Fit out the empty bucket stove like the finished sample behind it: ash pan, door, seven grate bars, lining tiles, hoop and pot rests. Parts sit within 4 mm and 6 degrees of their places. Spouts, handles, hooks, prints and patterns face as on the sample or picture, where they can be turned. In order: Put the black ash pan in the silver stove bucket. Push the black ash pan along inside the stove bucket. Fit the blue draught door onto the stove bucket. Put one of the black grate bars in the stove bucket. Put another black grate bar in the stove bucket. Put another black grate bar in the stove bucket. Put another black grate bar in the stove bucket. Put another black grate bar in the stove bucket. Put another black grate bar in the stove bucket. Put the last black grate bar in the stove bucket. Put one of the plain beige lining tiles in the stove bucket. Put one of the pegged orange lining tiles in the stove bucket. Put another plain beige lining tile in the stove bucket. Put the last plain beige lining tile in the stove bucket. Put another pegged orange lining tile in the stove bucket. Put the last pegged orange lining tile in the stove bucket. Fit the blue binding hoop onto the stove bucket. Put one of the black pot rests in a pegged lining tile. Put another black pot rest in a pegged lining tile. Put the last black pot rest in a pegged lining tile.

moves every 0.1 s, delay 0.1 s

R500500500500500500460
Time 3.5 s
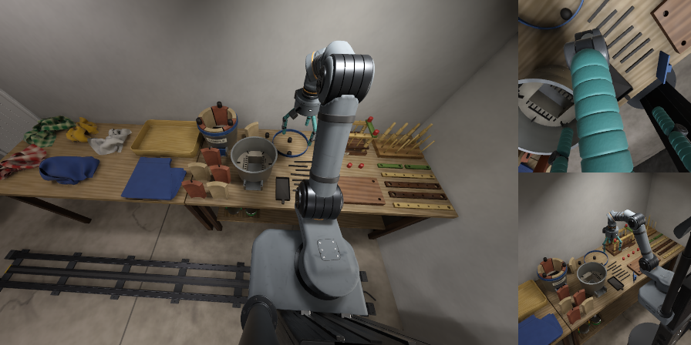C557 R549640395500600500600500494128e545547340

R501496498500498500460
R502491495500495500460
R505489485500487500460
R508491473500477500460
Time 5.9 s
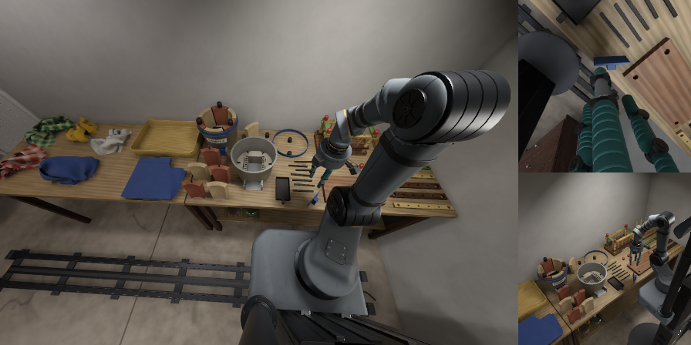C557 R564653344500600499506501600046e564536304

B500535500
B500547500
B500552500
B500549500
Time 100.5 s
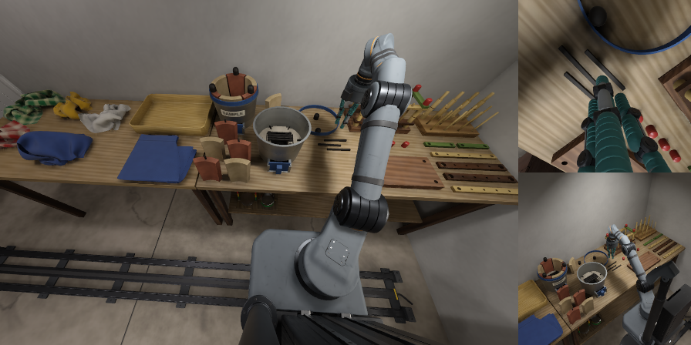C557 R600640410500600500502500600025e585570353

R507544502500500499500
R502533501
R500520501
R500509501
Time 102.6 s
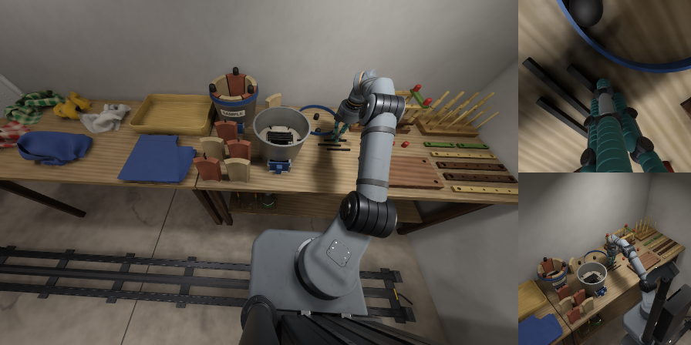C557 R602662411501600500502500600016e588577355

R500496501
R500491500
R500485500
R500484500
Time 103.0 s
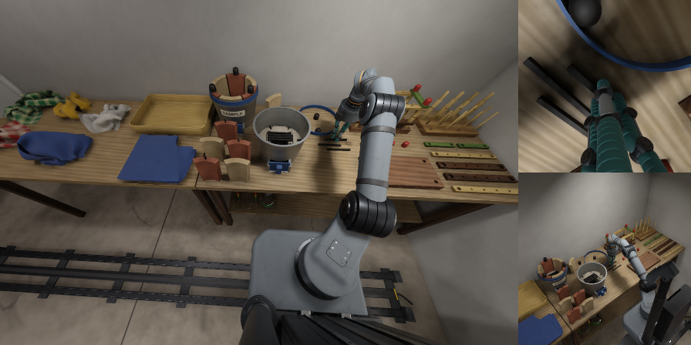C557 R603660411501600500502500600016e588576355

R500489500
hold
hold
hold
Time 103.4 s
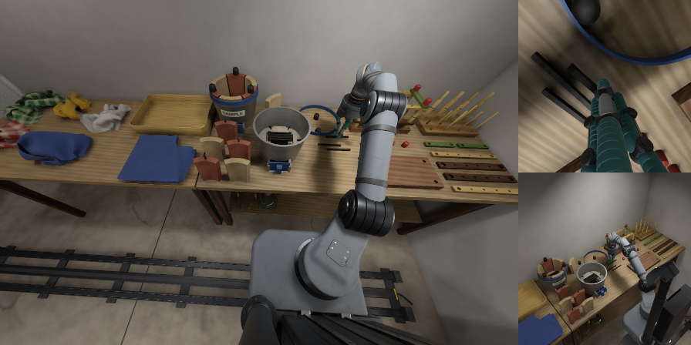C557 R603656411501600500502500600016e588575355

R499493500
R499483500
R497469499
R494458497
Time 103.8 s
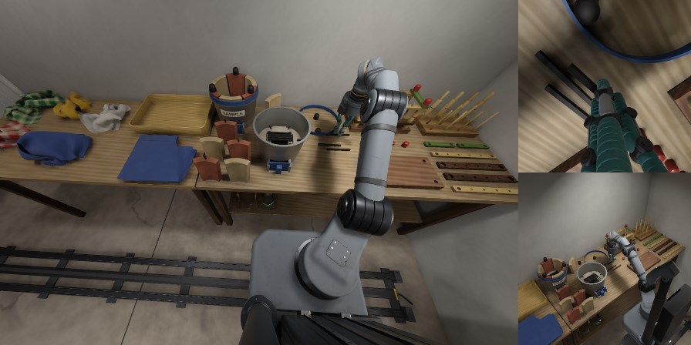C557 R602651411501600500502500600016e587574354

R489451496501500500500
R483450495
R476453493501501500500
R468458491502501500500
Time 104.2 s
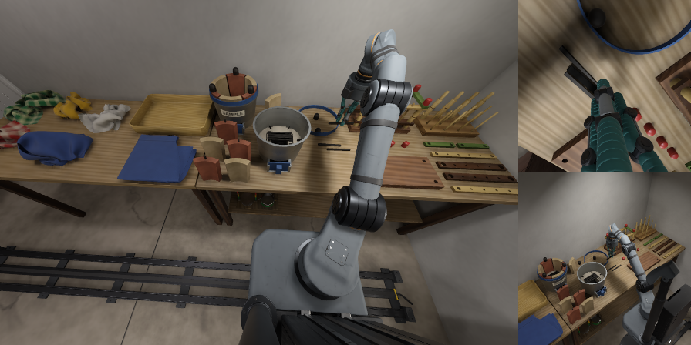C557 R595628409501600502502498600016e581563351

R460465489503501500500e481476480
R455473487503500500500
R452481486503500501500
R450487486503501501500
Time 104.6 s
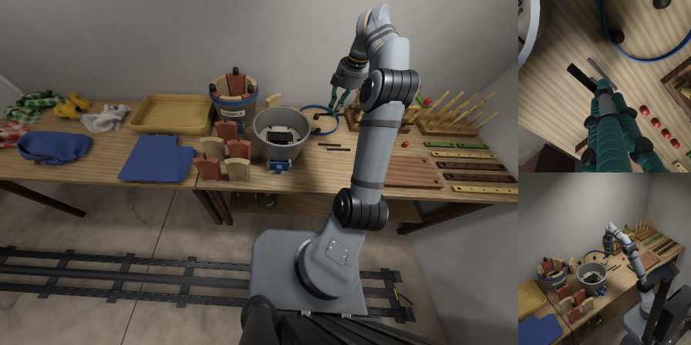C557 R579616405501600507503493600016e574555344

R448491486503501500500
R448493486504501500500
R447496486504501501500
R448500486504501501500
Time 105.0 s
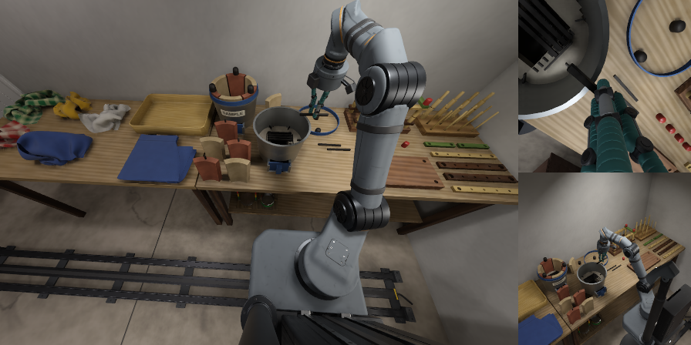C557 R554612398502599514505486599016e563545330

R449508486503500500500
R452517487503500500500
R459529489503501501500
R468538491
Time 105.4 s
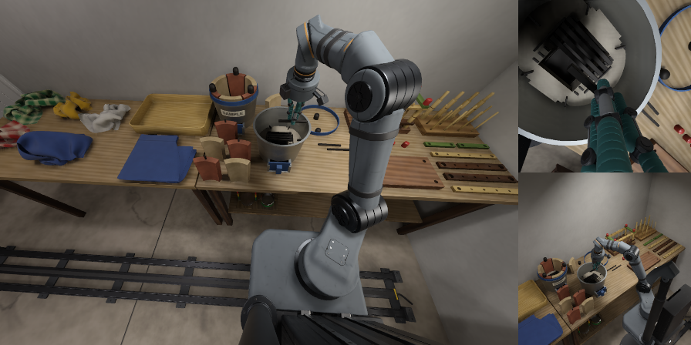C557 R533620393503598519505481598016e555543325

R479544495502500501500e495508501
R488545497
R495534498
R499522500
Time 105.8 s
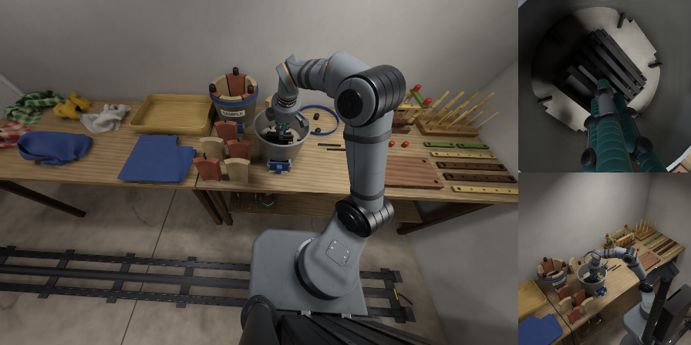C557 R526637391502598521506479598016e552547327

R501510500
R501503500
hold
hold
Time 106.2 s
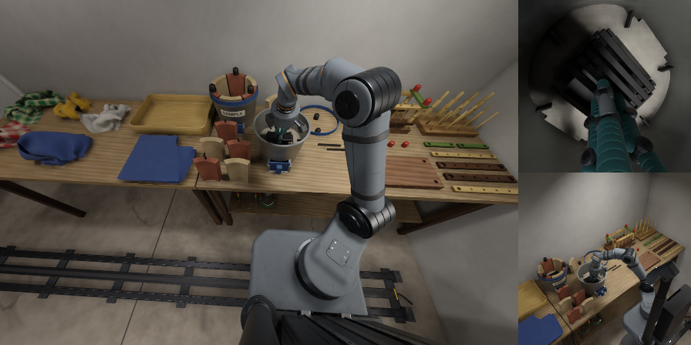C557 R526640391502598521506479598016e552548327

R501502500
R502505500
R501506500
R500505500
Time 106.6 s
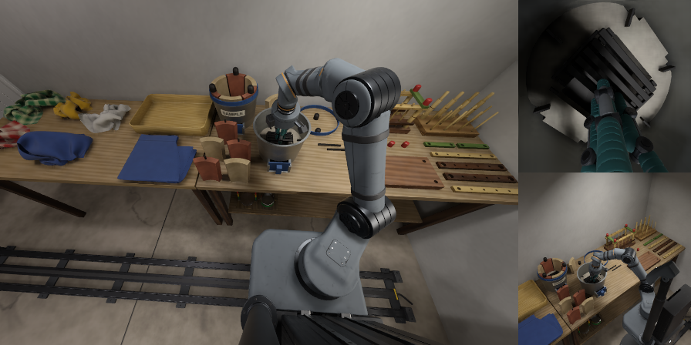C557 R527642391502598521506479598016e552548328

R500503499
R500501498500500500510
R500501499500500500506
R500501500
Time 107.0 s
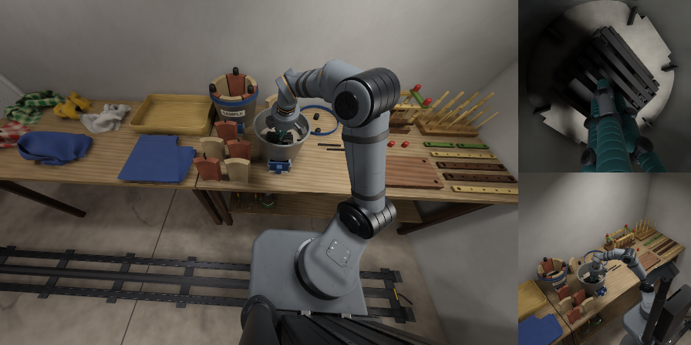C557 R527643390502598521506479598020e552548327

hold
hold
hold
R500493500
R501484500
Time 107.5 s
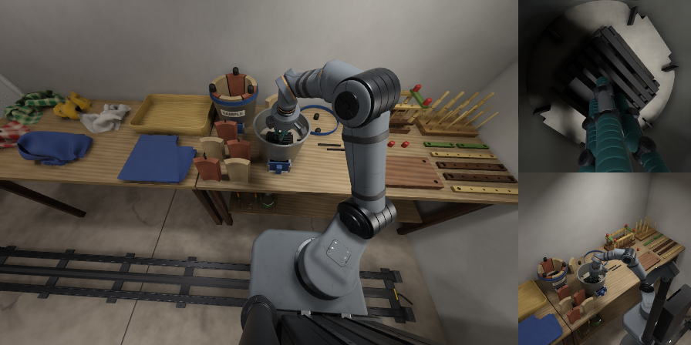C557 R527642390502598521506479598022e552548327

R505470501499500500503
R510459502
R520456504498501500500
R529459505497501500500
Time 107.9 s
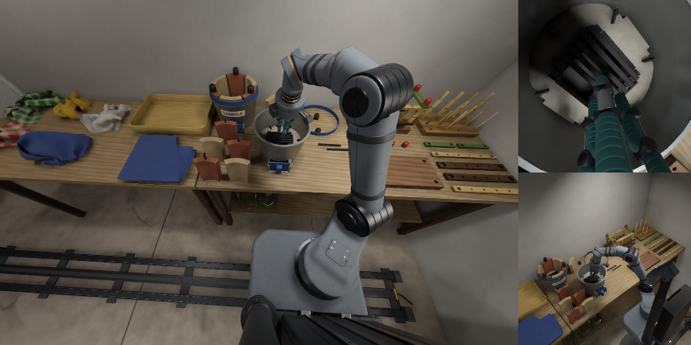C557 R532626391502598519506480598025e556544325

R539468508496500500500
R547478510496500500500
R552489511495501500500
R554497510495501500500
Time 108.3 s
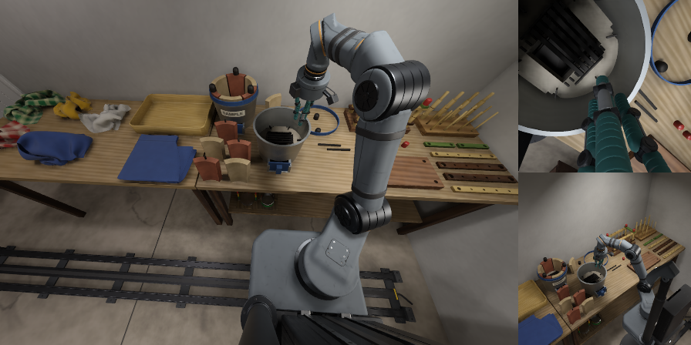C557 R550615395501599513507487599025e562545328

R553503511495501500500
R552507510495501500500
R551514510496500499500
R548522510496500499500
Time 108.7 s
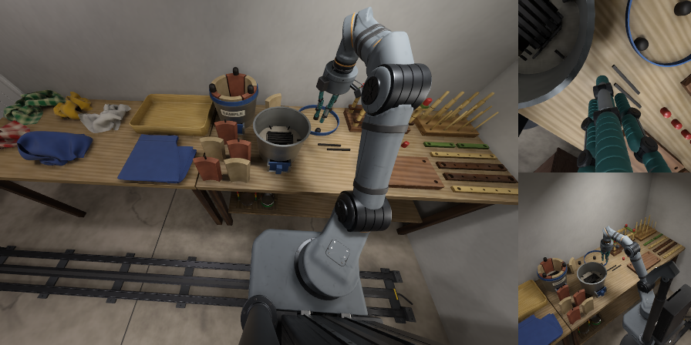C557 R573618399500600506507494600025e571550336

R542530509497501500500
R536538508497501500500
R528544505e519519511
R520548505499500499500
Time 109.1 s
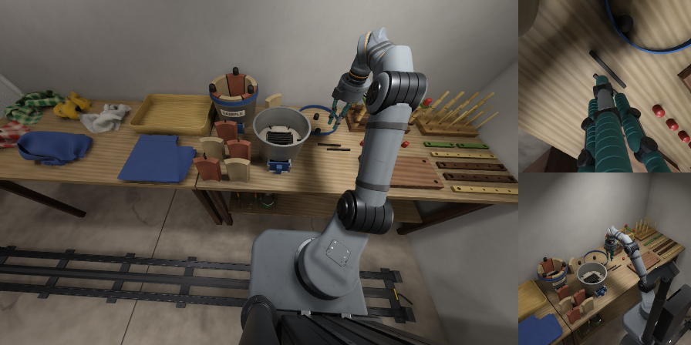C557 R589634402500600500508500600025e580558343

R513548503
R506546502
R502534501
R501520500
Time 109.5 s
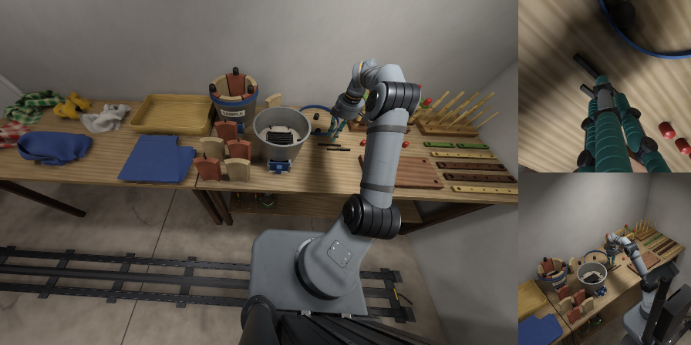C557 R593653403500600500508500600025e584565347

R499509500
hold
R500500500
hold
R500501500
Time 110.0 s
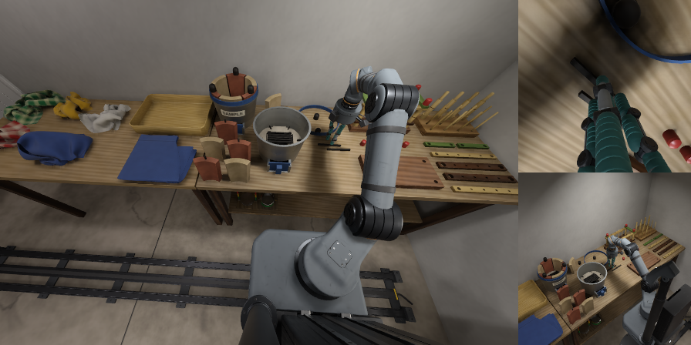C557 R593656403500600500508500600025e584566347

R500509501
R499517501
R499517501
R500511500500500500500
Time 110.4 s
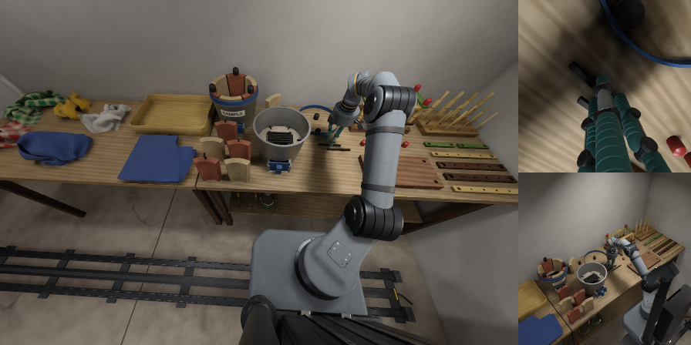C557 R593661403500600500508500600025e584567348

R500505499
R500502500
hold
R500500500500500500475
hold
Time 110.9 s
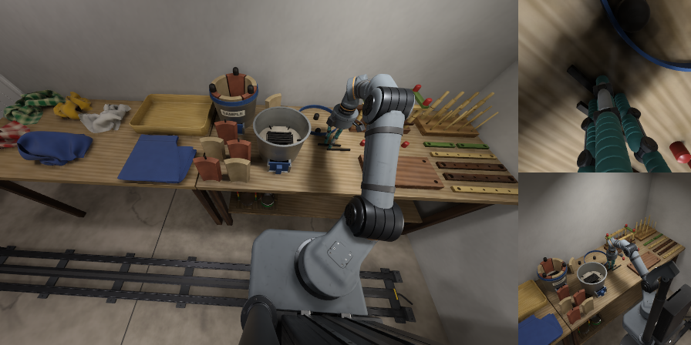C557 R593663403500600500508500600025e585568349

hold
hold
hold
hold
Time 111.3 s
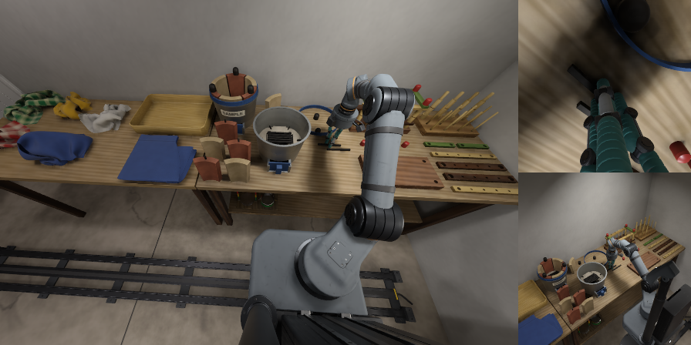C557 R593663403500600500508500600016e584568348

hold
R500496500
R500491500
R500485500
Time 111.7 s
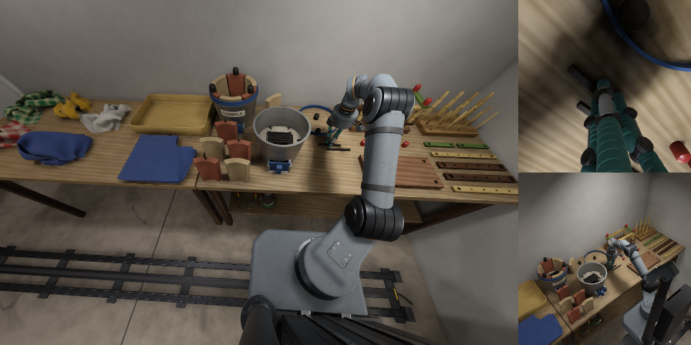C557 R593662403500600500508500600016e584568348

R500484500
R500489500
hold
hold
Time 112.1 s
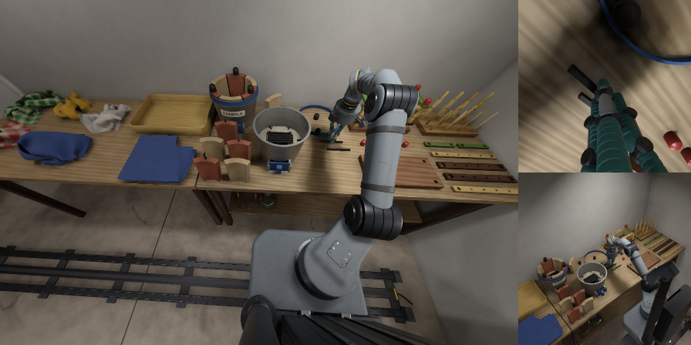C557 R593656403500600500508500600016e584566347

hold
R500492500
R499482500
R497467499
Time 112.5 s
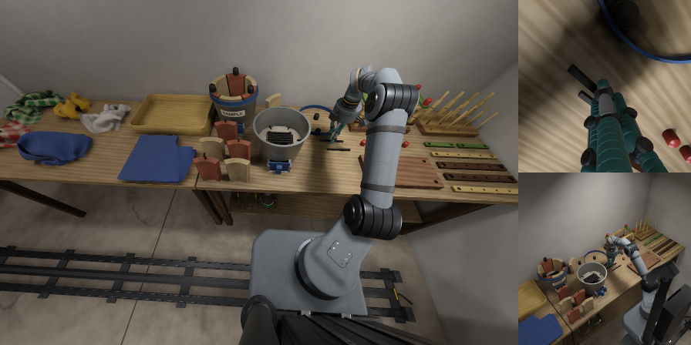C557 R593653403500600500509500600016e584564347

R494456498
R488450497501500500500
R482449495501500500500
R474451493501500500500
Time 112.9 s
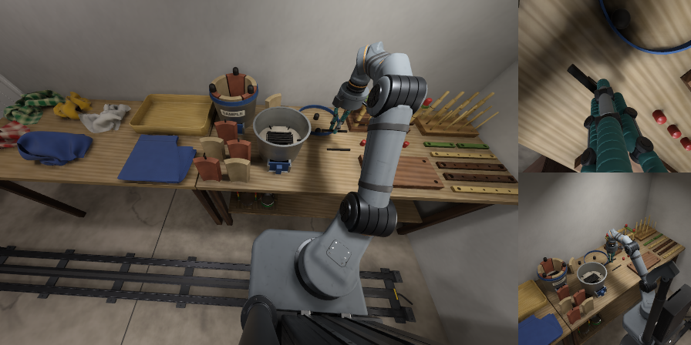C557 R588632402500600502508498600016e579556342

R467457492502500500500
R459464490503499499500e481484482
R453471489503499500500e479485480
R450479488504500500500e479485479
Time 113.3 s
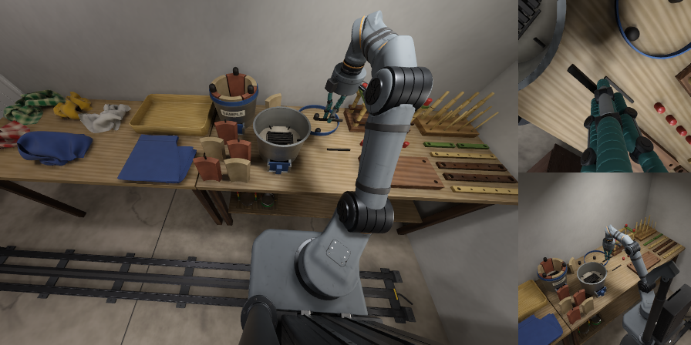C557 R571616398501600507508493599016e571549335

R448486487504500500500e479487479
R447492486504499500500
R446497487504499501500
R447506488504499500500
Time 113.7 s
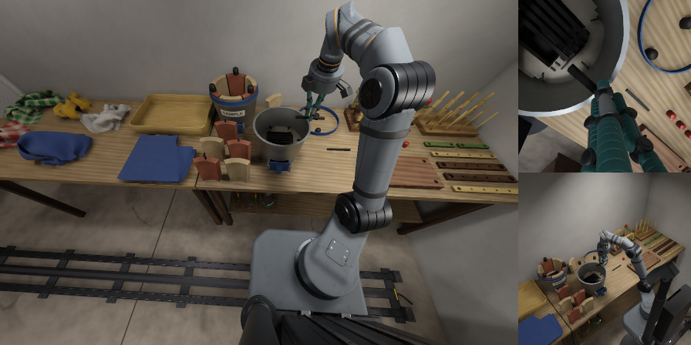C557 R548612393502599514507486599016e562543326

R450517488504499500500
R458530490504500501500
R468540492503500501500
R479546495
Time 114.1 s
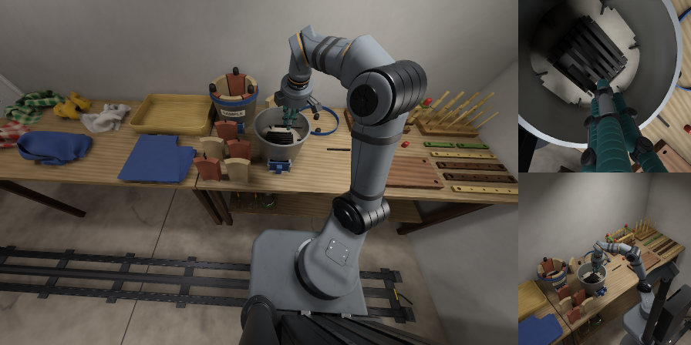C557 R530624388502598520506480598016e555543322

R488547497
R495537499
R499523500501500501500
R501510500
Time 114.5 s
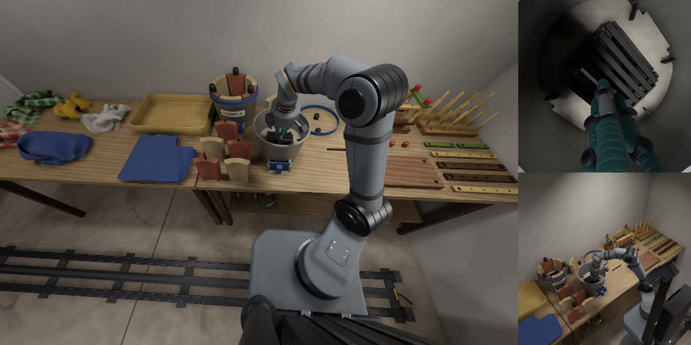C557 R526640387502598520506480598016e552546325

hold
R501500500
hold
hold
R500502500
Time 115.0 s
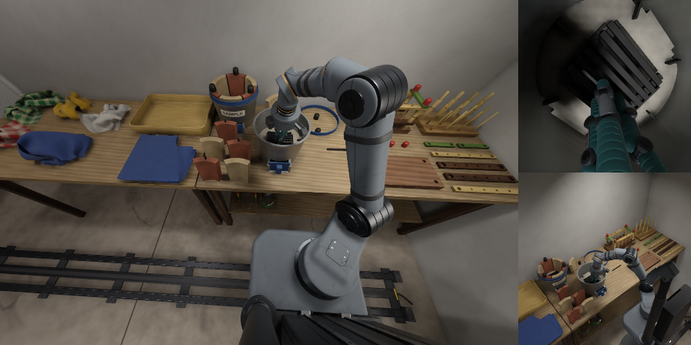C557 R526640387501598521506479598016e553546325

R500504499
R500506499
R500505499
R500503499
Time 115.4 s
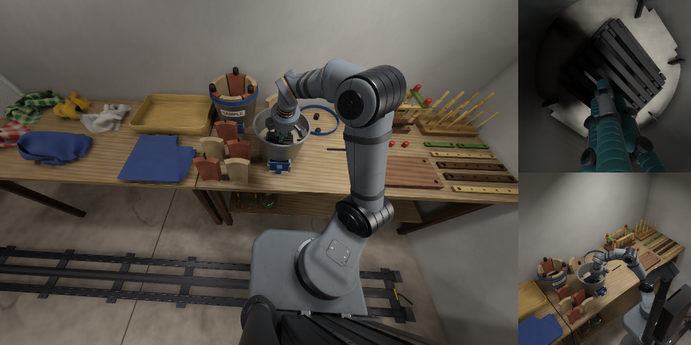C557 R526642387502598521506479598016e552546325

R500501498500500500510
R500501499500500500506
hold
hold
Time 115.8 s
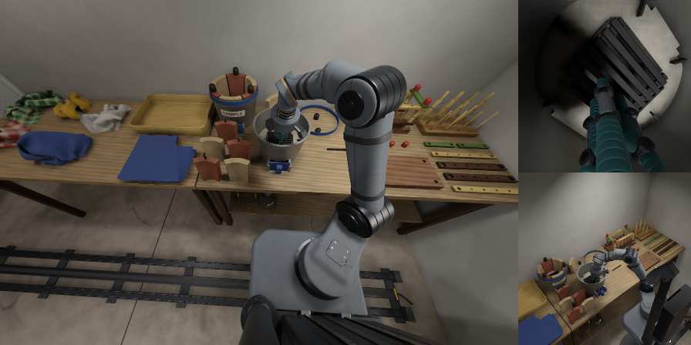C557 R526643387502598521506479598022e552546325

hold
hold
R500494500
R501485500
R505471501499500500503
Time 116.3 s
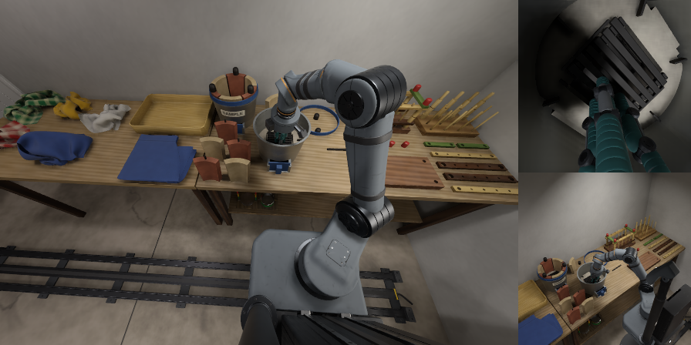C557 R526641387502598521506479598022e553545324

R510461501
R518457502499500500500
R527459503498500500500
R538468504497500500500
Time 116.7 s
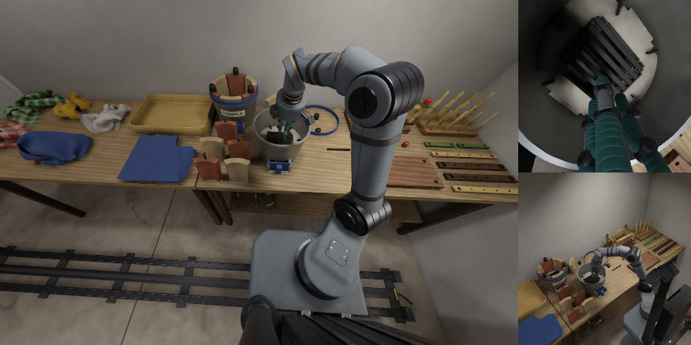C557 R532624387501598519506481598025e558542321

R546478505496499499500
R551488506496499499500
R552495507496500500500
R553501507495500500500
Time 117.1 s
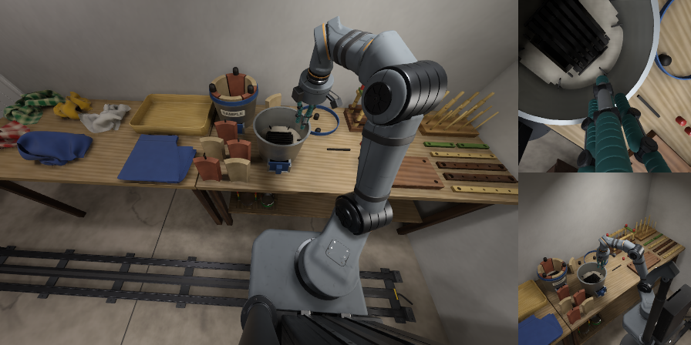C557 R552616389501599514505486599025e566542322

R553504506495500499500
R552507506496500499500
R551509506497500500500e524512514
R550514506497500500500e525514515
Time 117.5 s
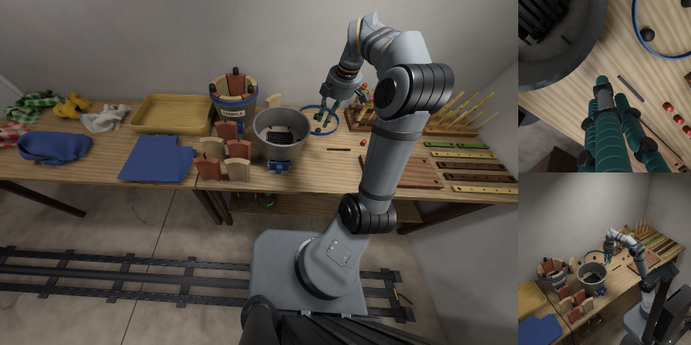C557 R575618392500600507505493600025e575546329

R548521505497499499500
R541529505497499499500
R535536505497500500500
R528542504
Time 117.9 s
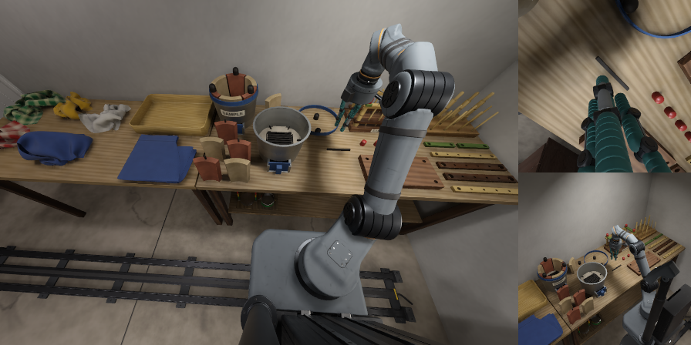C557 R594628394500600502504498600025e584554336

R521546503499500499500
R512546501
R507544501
R504533501
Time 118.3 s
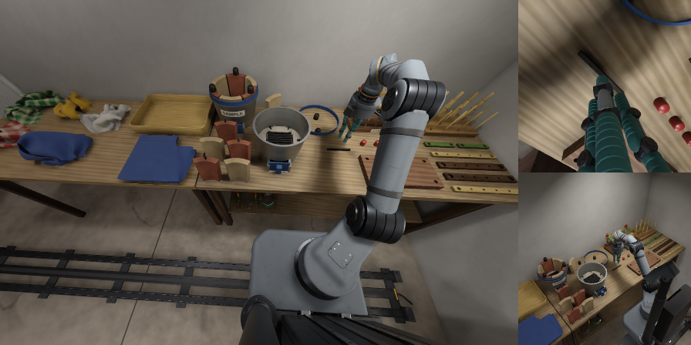C557 R602648395500600499504501600025e589561340

R501520501
R499508501
R499502500
hold
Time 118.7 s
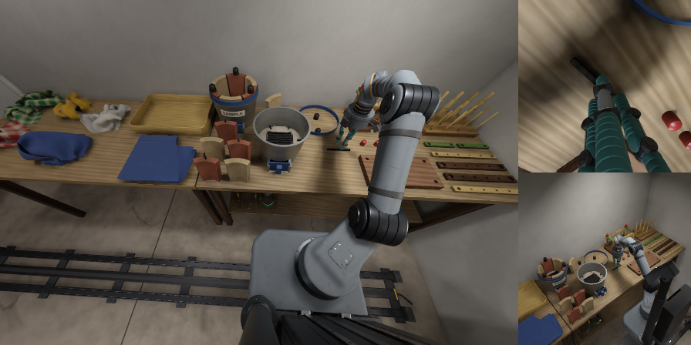C557 R603656395501600500504500600025e590562341

hold
R500508500
R500517500
R500517500
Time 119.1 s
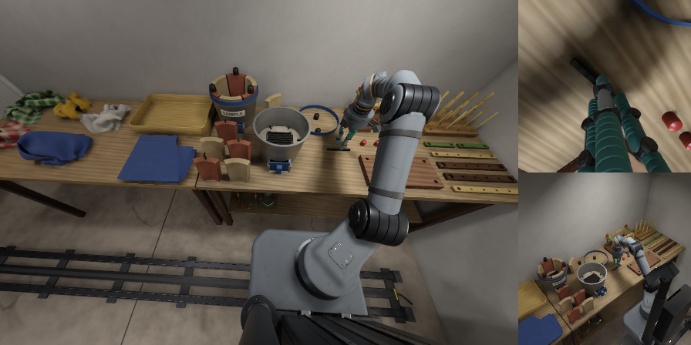C557 R603658395501600500504500600025e590564342

R500511501
R500505500
R500502500
hold
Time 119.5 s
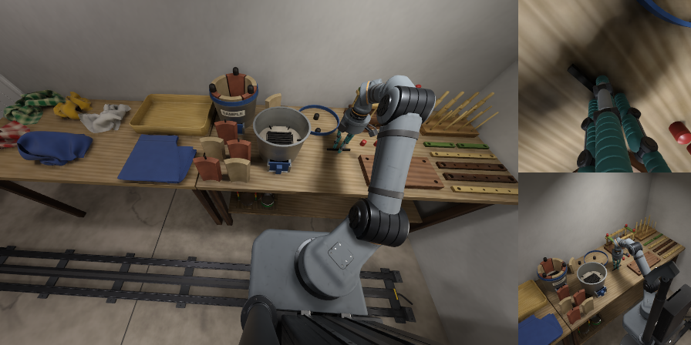C557 R603663395501600500504500600025e590565343

hold
R500500500500500500475
hold
hold
